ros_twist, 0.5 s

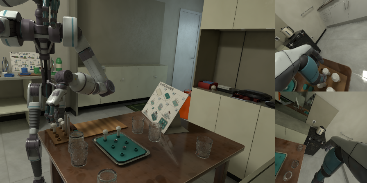R 682 124 621, 0 0 -100, 100 0 0, 119, tips 21 -14 152, 30 130 154, 6 130 155. L 465 96 110, -2 1 -100, -94 33 2, 42, tips 22 -27 153, 34 -89 154, 9 -89 154. Base. Camera 1634 207 572, -92 31 -24, 30 95 7

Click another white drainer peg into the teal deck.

right_twist: {linear: {x: 0.000, y: 0.000, z: 0.000}, angular: {x: 0.00, y: 0.00, z: 0.00}}
right_gripper: {position: 0.119}
right_thumb: {thumb_x: 0.000, thumb_y: 0.000, thumb_z: 0.000}
right_index: {index_x: 0.000, index_y: 0.000, index_z: 0.000}
right_middle: {middle_x: 0.000, middle_y: 0.000, middle_z: 0.000}
left_twist: {linear: {x: 0.001, y: -0.001, z: -0.019}, angular: {x: -0.01, y: -0.01, z: 0.00}}
left_gripper: {position: 0.042}
left_thumb: {thumb_x: 0.000, thumb_y: 0.000, thumb_z: 0.000}
left_index: {index_x: 0.000, index_y: 0.000, index_z: 0.000}
left_middle: {middle_x: 0.000, middle_y: 0.000, middle_z: 0.000}
cmd_vel: {linear: {x: 0.000, y: 0.000}, angular: {z: 0.000}}
